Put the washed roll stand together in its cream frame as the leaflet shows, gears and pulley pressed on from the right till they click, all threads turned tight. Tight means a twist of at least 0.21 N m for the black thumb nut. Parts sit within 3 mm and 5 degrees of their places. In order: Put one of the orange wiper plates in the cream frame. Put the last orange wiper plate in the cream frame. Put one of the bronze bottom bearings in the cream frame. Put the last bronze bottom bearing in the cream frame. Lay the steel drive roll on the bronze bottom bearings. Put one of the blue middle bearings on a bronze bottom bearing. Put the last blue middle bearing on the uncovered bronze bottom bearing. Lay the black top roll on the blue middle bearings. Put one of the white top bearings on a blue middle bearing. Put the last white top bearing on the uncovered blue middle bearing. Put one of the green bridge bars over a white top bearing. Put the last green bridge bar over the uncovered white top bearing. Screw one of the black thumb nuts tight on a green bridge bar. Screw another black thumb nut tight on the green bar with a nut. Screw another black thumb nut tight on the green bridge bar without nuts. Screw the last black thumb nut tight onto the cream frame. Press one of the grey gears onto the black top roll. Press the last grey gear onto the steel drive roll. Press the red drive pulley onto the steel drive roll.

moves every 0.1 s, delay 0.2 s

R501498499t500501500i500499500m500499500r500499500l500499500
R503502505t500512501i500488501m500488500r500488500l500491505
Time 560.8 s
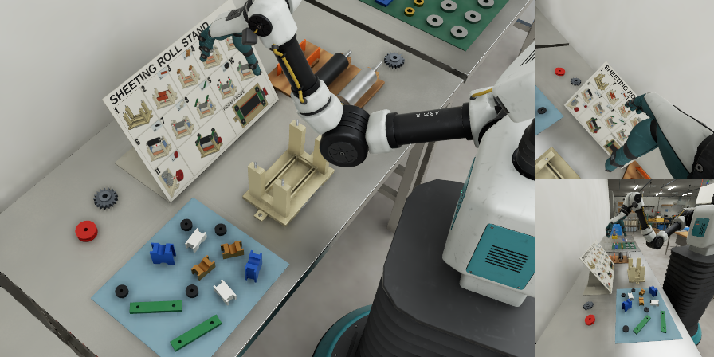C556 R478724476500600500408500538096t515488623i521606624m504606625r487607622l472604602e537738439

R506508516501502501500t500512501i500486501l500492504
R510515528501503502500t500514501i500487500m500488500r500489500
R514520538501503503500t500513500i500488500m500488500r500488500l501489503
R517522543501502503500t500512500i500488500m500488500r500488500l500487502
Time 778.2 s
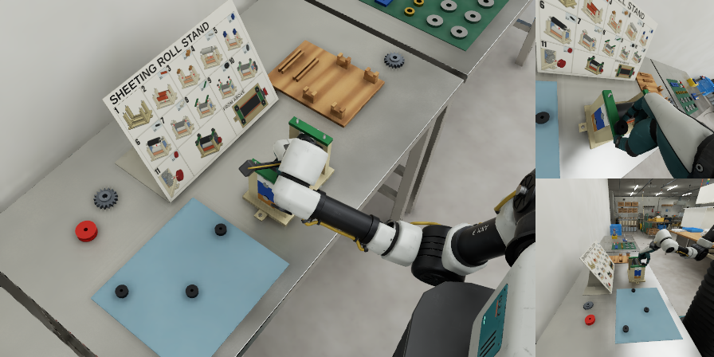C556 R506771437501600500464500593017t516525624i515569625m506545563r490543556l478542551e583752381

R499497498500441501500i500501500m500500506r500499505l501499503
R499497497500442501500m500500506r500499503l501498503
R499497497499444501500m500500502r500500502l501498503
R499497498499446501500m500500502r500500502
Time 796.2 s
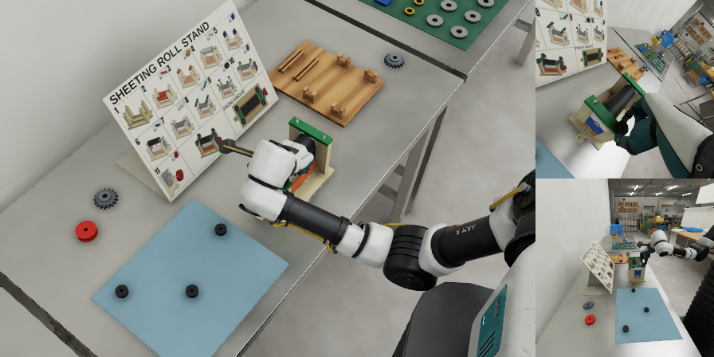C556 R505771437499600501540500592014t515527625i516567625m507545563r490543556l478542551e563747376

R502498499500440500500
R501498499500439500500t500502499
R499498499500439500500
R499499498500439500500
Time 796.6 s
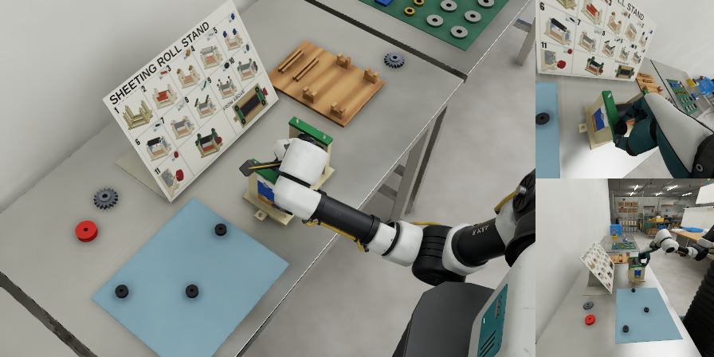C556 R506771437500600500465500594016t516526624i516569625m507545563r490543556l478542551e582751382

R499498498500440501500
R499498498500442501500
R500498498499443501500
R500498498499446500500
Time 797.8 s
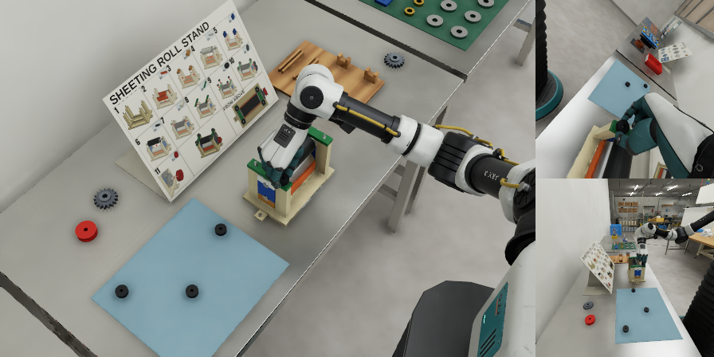C556 R506771437499600500450500413008t516532623i516567625m507543569r490541562l479540556e580730415

R502497498501549500500t501519494i503481494m500500497l500501498
R502497499500553500500m500500497r500501497l500501498
R501498499500551501500
R500498499500550501500i504479493m500501498r500501498l500501498
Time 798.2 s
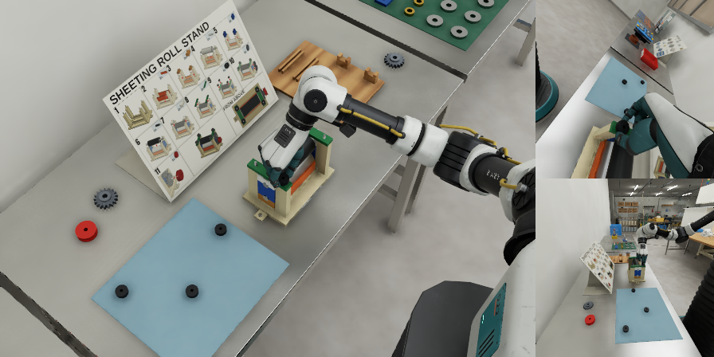C556 R506771437500600501417501444008t515532623i515567625m507543566r490541559l479541553e594730417

R500498499500549501500
R499498499500550501500
R499498499501553501500m500501499r499501499
R500498499501555500500
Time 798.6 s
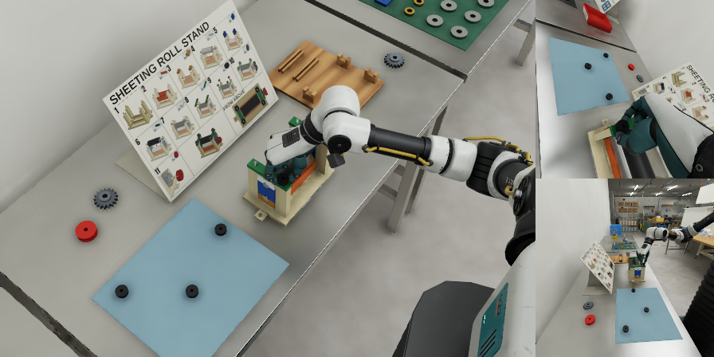C556 R506771437500600499400500509009t515532623i517567625m507544564r490542557l478542551e605735410

R500498500501557500500
R499498500501559500500
R500498500501559499500
R500498500500559499500
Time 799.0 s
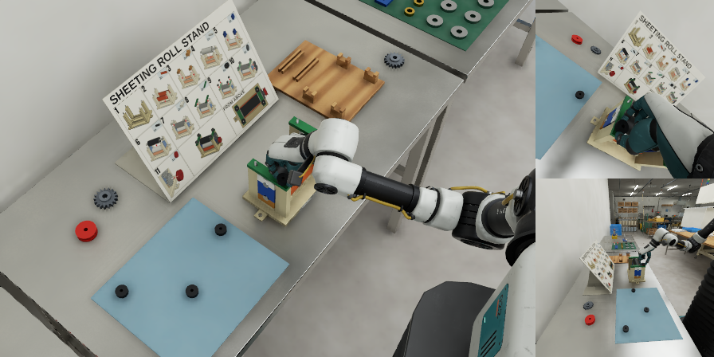C556 R506771437499600499437500577010t516531624i517566625m507545563r489542556l478542551e592750389

R500498500500560499500i501482494
R500498500501560499500t501509498i500491498
R501497500501559499500t500501500i500501500
R501497500501531499500t500498500i501503500
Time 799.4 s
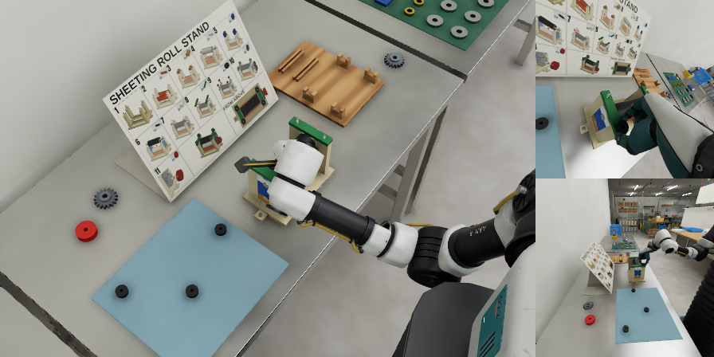C556 R505771436499600499515501599010t516530624i516565625m507545563r489542556l478542551e569750376

R501498500501486499500i501503500
R502499500500452500500
R503498499500440500500i500499500
R502497499501439500500
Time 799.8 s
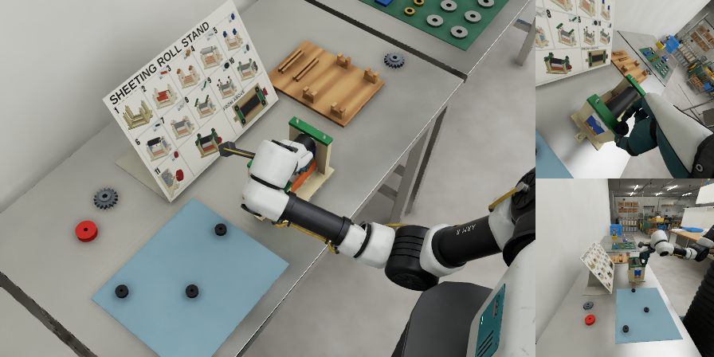C556 R506771437500600500514500599015t516526624i517568625m507545563r489542556l478542551e570750376

R500498499501438501500t499502499
R499498499500439501500
R499498498500440501500
R499497498500442501500
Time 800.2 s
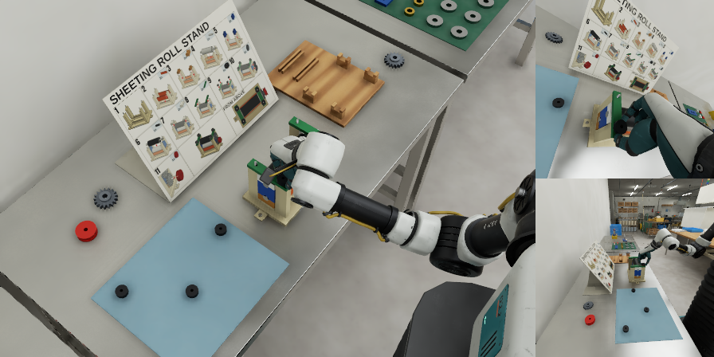C556 R506771437501600500436500577014t516527624i517567625m507545563r489542556l478542551e592750389

R499497497499443501500
R499497497499445501500
R499497497499448501500
R499497497499449501500t500500501i499501500m499499509r500498507l501498506
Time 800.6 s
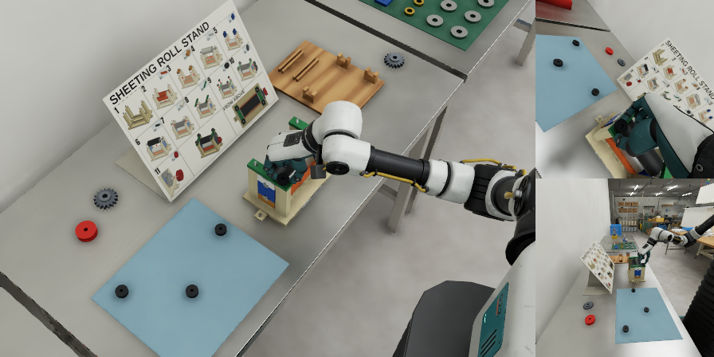C556 R506771437501600501400501510014t516528623i516569625m507545563r489542556l478542551e604736410

R500497497499450501500t500501500i500497499m499499511r501498510l501497508
R500497498499449501500t500509498i500489497m500499507r500499506l501499505
R500497498499447501500t501517495i502481495m500500498r500501499l500501499
R499498498500444500500t502518494i503479494m500500497r500500497l501500497
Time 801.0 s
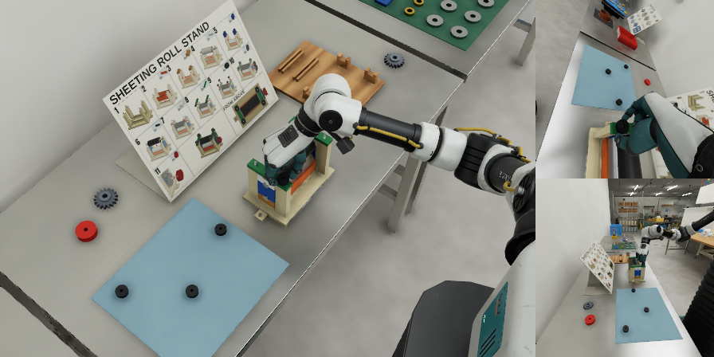C556 R506771437500600501417501444011t516530623i516569625m506544572r490540564l479539558e595730417

R500497498500452500500i503479494m500500497r500500497l500500498
R500497497499472500500t502517494m500500497r500500497l500501498
Rt501519494m500500497l500501498
Rm500500497r500501497l500501498
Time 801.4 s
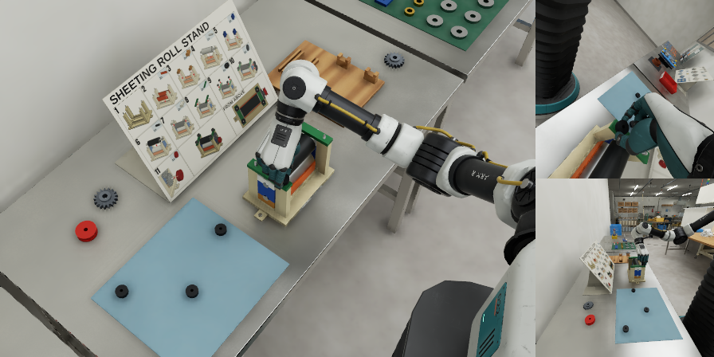C556 R505771437499600500465500406009t516531623i515566625m506544568r490541560l479540555e574729414

hold
R501498498501503500500m500500497r500501498l500501498
R501498499501521500500
R501498499500543500500
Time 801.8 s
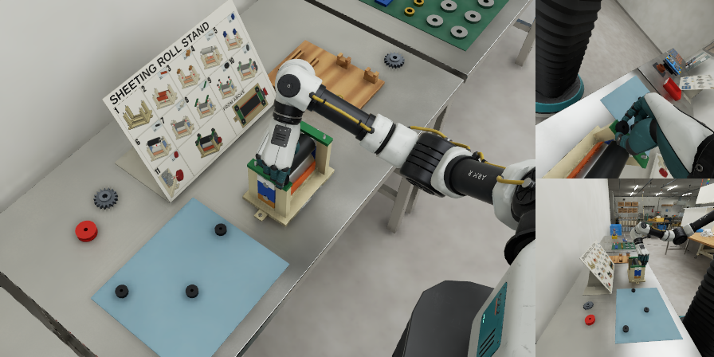C556 R506771437499600500465500406009t515531624i515566625m506544565r490542558l478541552e574729414

R502498499500553500500m500502499r500501499
R501498499500553501500
R500498499500551501500
R500498499500550501500t502517494
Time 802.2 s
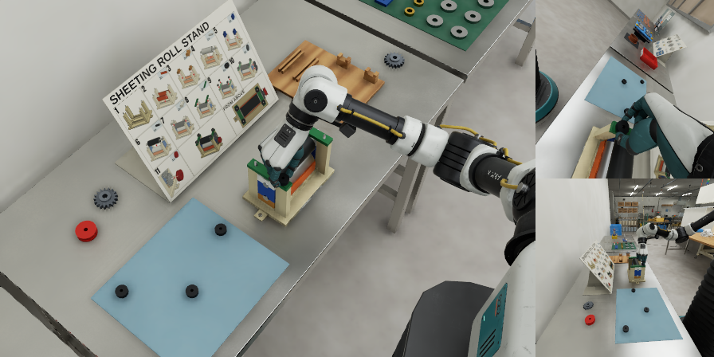C556 R506771437501600501416501445009t515532623i515567625m506545563r490542556l478542551e595730416

R500498499500549501500
R500498499500551501500
R500498499501553500500i503482494
R500498500501555500500
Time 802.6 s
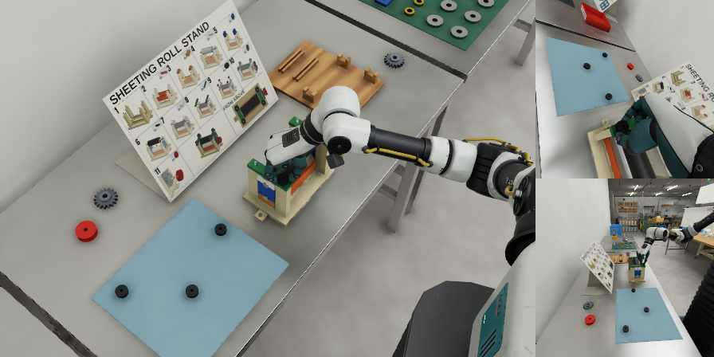C556 R506771437500600499401500511010t515531623i515566625m506545563r490543556l478542551e605736410

R500498500501557500500
R500498500501559500500t501518494i503481494
R500498500501559499500
R500498500501560499500
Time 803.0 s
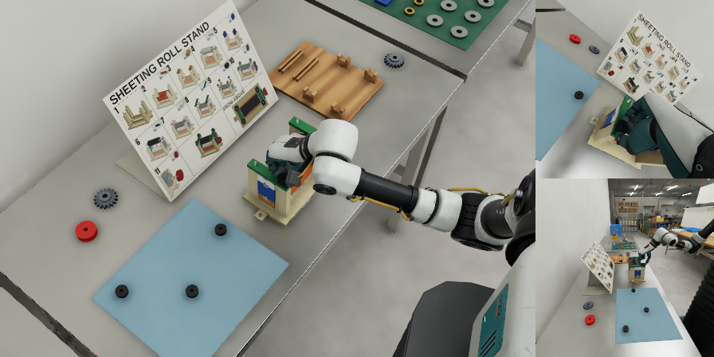C556 R506771437499600499437500578010t516531624i516566625m506545563r490543556l478542551e592750389

R500498501501560499500t501517494i502483494
R501498501501561499500t500508498i500492498
R501498500500559499500t501500500i500501500
R501497500501526499500t501499500i500504500
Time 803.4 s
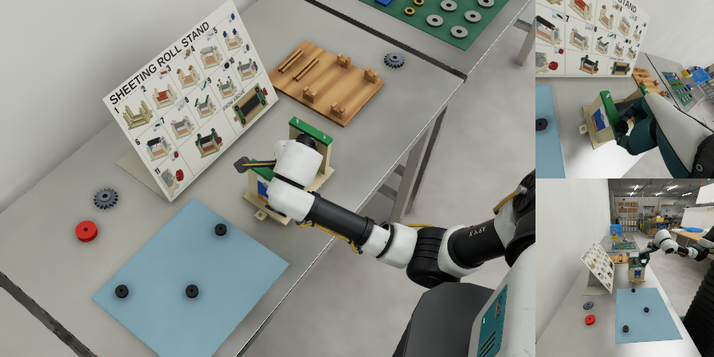C556 R506771437499600500517501599011t515529624i517565625m506545563r490543556l478542551e569750376

R501498500501482499500t500499499
R502499500500451500500i500502500
R502498499500441500500i500499501
R501497499501439500500i500499500
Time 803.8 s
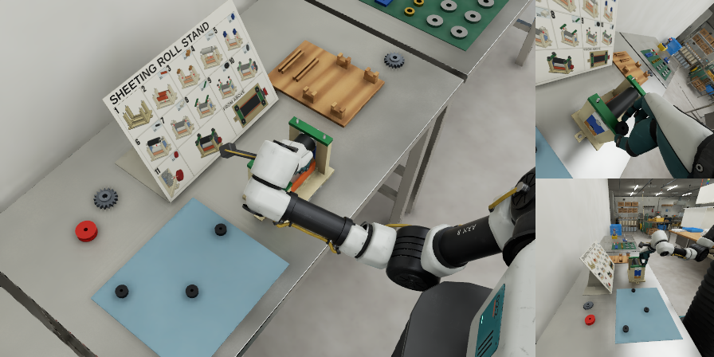C556 R506771437500600500512500599016t516526624i517569625m506545563r490543556l478542551e570750376

R500497499501438501500t500502500
R499498499500440501500
R499498498500440501500
R499497498500442501500
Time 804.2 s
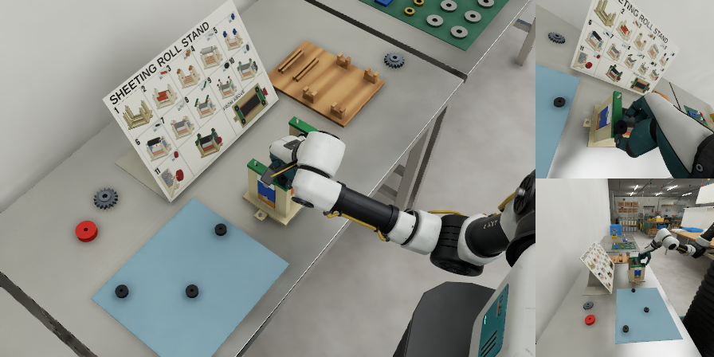C556 R506771437501600500435500576015t516527624i517568625m506545563r490543556l478542551e592749389

R500497497499442501500
R499497497499445501500i500499500
R499497498499448501500i500498500
R499497498499450501500t499502501i499502501m500498512r500498510l501497508
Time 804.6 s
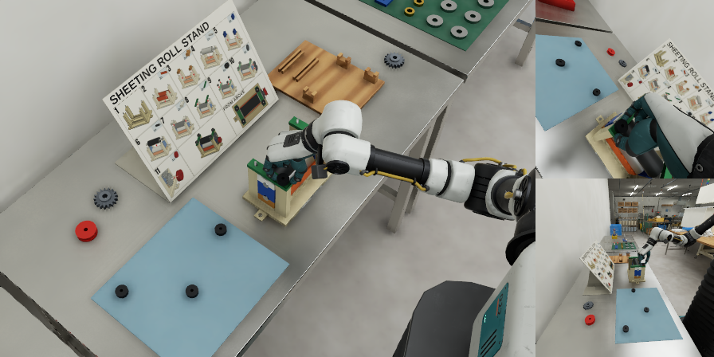C556 R506771437501600501400501507015t516528624i516569625m506545563r490543556l478542551e604736410

R500497498499450501500t499502500i499497499m500498511r500498509
R500497498499450501500t500509498i500489497m500499506r500499505l500499504
R499497498499447501500t502519494i503478494m500500497r500500497l500501498
R499498499500444500500t502519493i504477493m500500497r500500497l501500497
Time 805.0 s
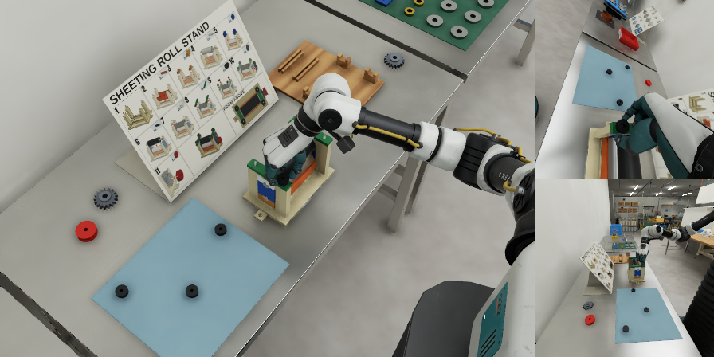C556 R506771437500600501418501442010t515531623i515569625m507543573r490541565l479539558e594730417

R500497498499466500500m500500497r500500497l501501498
R501497498500509500500i502479493m500500497r500500497l501501498
R502497498500542500500t502520493m500500497l500500498
R503497498500552501500i502481494m500500497r500500497l500500498
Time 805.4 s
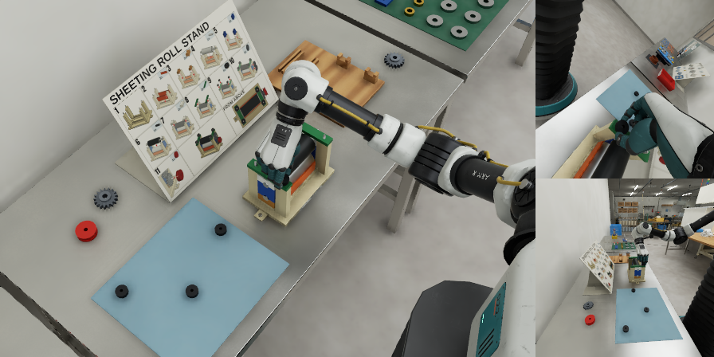C556 R505772437500600500447500415009t516531623i516566625m507543568r490541560l479540555e581730415

R501497499500552501500
R500497499500550501500m500501497r499501498l500501498
R499497498500549501500
R500497498500550501500
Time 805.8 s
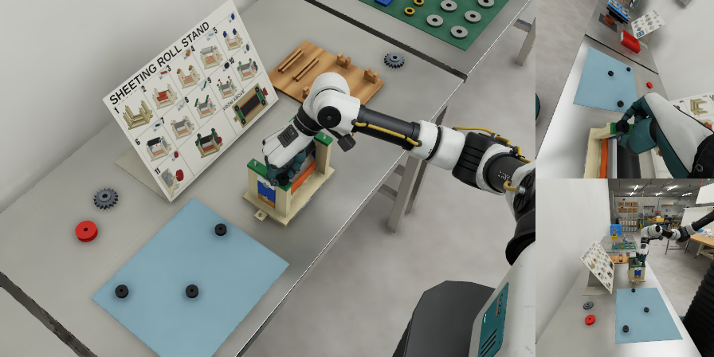C556 R506771437500600500405500470008t514532623i516567625m507544565r490541558l479540553e601731416

R500498499501552500500t503518494m500501499r500501499l500501499
R499498499501554500500
R499497499501557500500
R500497500501558500500
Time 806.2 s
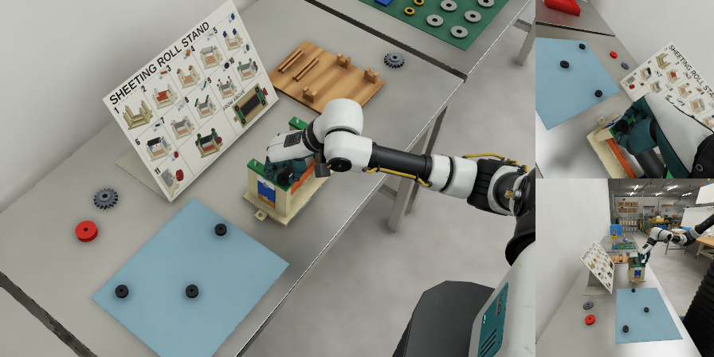C556 R506771437500600500408500540009t515531623i516567625m507545563r490542556l478542551e602742402

R500498500501559499500
R500498500500560499500t501512497i500489497r500501500
R500497500500560499500t500502500i500499500r500501500
R500497500501543499500t499499500i500502500r500499500
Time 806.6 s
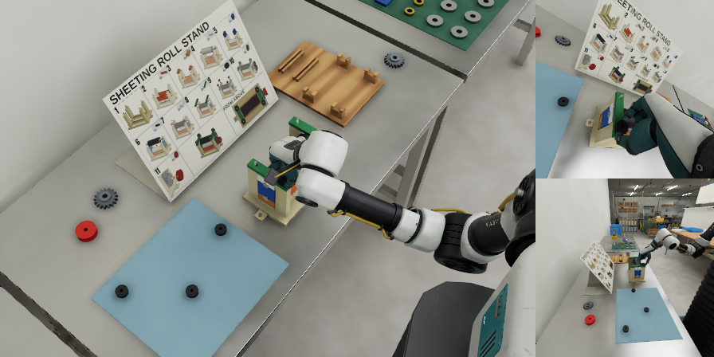C556 R506771437499600499466501594010t516530624i516566625m507545563r490542556l478542551e582752381

R501498500502500499500t500498499i501504500r500499500
R501498500501461500500
R502498500501443500500i500501500
R502498499501439500500i500499500
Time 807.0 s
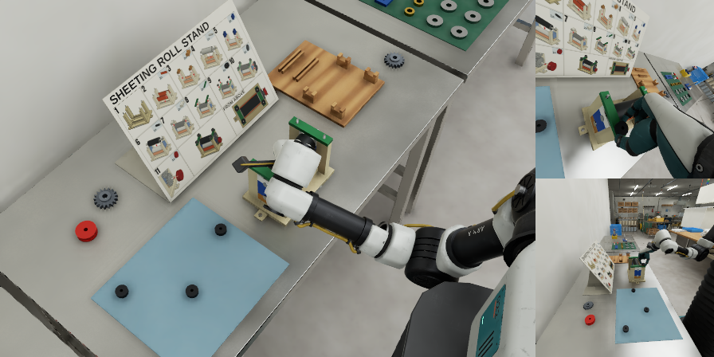C556 R506771437500600500479500598016t516526624i517569625m507545563r490542556l478542551e579752379

R500498498500440500500t499502500
R499498497500441500500t499500500m500500501r500500501l500500501
R499498497500442501500t499498501i499500500m500499505r500500503l500498504
R499498497499444501500t500497501i499501500m500498507r500499504l500499503
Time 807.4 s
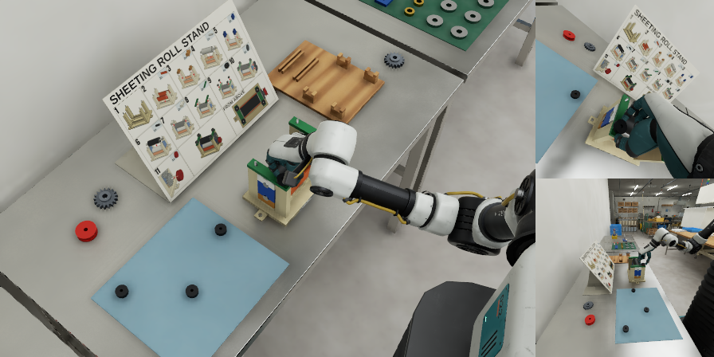C556 R506771437501600501414500551015t515527623i517568625m507545563r490542556l478542551e599745398

R500497498499447501500m500499506r500499502
R499497498499449501500t500499500r500500502l501500502
R499497498499450501500r500500502
R499497498499450500500
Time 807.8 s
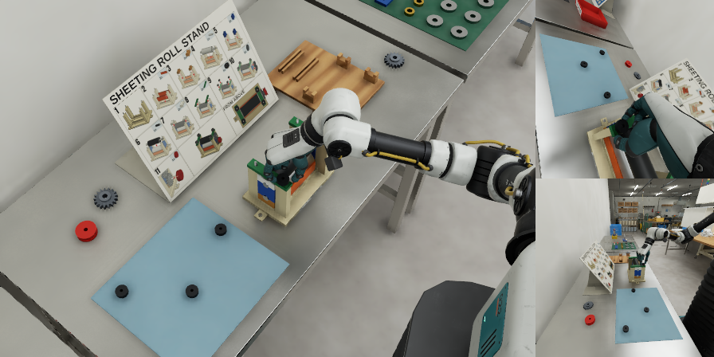C556 R506771437501600501402501480017t515524624i516570625m507544570r490541560l478540555e603732414

R500497498499449500500r500500502l500499501
R500498499500445500500i500498500
R499498499500447501500i500499500
R499497497499465500500
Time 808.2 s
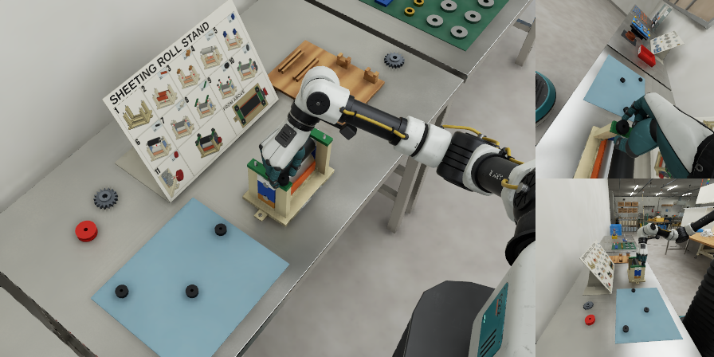C556 R506771437500600501439501421018t515524624i515570625m507544570r490541563l478539556e585730416

R500497497499486499500
R502498499500497499500m500500501r500499501l500500501
R502498499m500500502r500500502l501500502
Rt500499500i500501500
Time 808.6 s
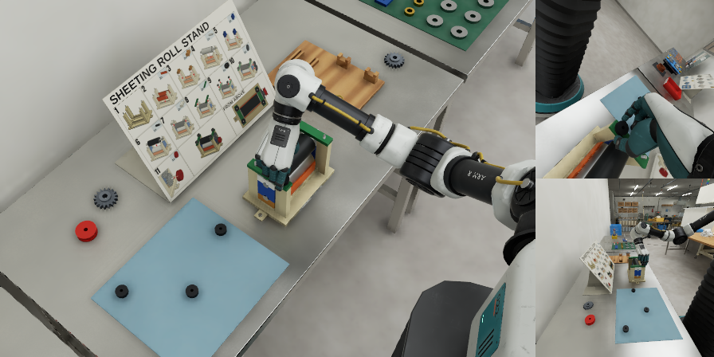C556 R506771437500600500466500406017t515524624i516570625m507544570r490541563l478539557e573729414

Rm500500502r500500502l500500502
Rt500499500m500500502l500500501
R501499498t500501500i500499500l500500501
Rt500504500i500496500
hold
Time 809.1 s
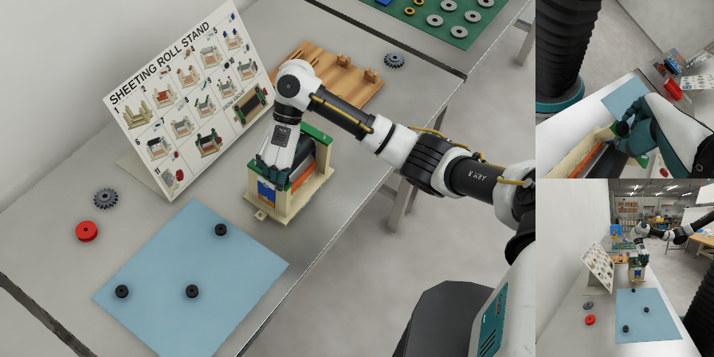C556 R506771437500600500466500406019t515523624i516571625m507543573r490540566l479539559e573729414

Rt500504500i500496500
Rt500504500i500495500
Ri499500500
Rt500504499i500495499
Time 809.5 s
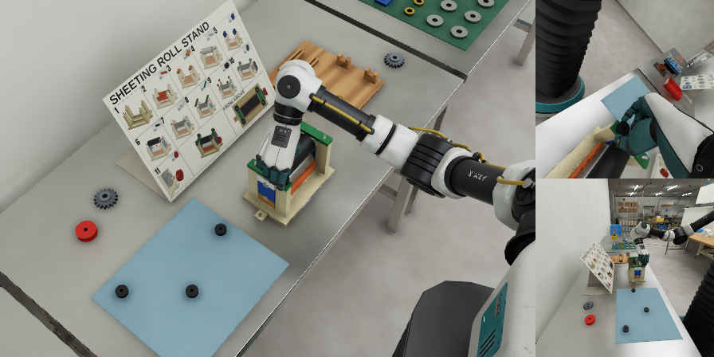C556 R506771437500600500466500406012t515529624i515567626m507544574r490540566l479539559e574729414

Rt501510497i502488496m500500498r500500498l500500498
Rt501516495i503481494m500500497r500500497l501500497
R500498499500504500500t501517495i502481494m500500497
R501498499500510501500t501518495i502481494m500500497r500500497l501501497
R501497499500517501500t501519494i503480493m500500497r500500497
R500497499500524500500t502521493i504477492m500500497l500500498
R500498499500528500500t502523492i504475491m500500497r500500497l500500498
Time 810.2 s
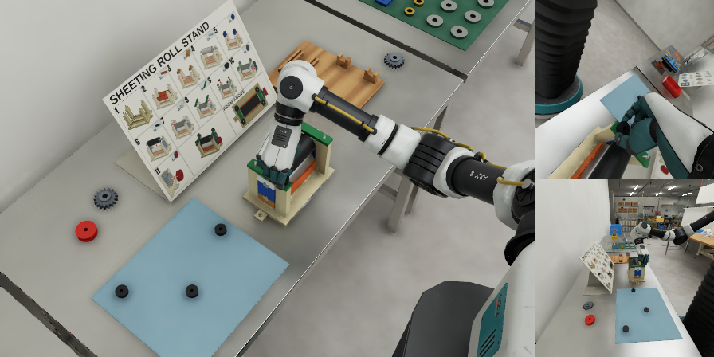C556 R506771437500600500458500409010t515530624i515565625m507544570r490540562l479540556e579730415

R500498499500530501500m500500497l500500498
R500498499500531501500i504476491m500500497r500501497l500501498
R500498500500530500500
R500498500500531500500m500501498l500501499
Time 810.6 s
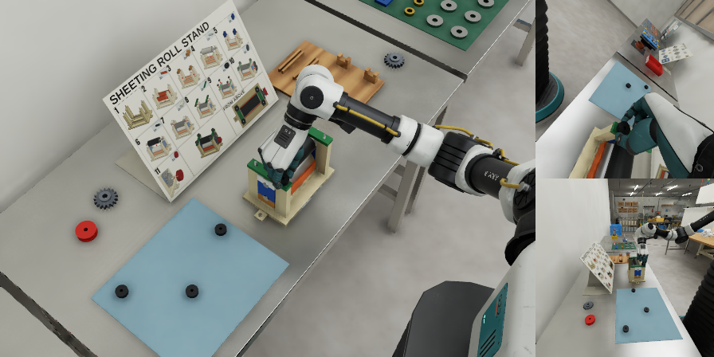C556 R506771436500600500427500431009t515530624i515565625m507544566r491540559l479540553e592730417

R500498500501531500500t504522492r499501499l500501499
R500498499501530500500
R500498500501530500500
R499498500500530501500t505522492m500500499r500501499
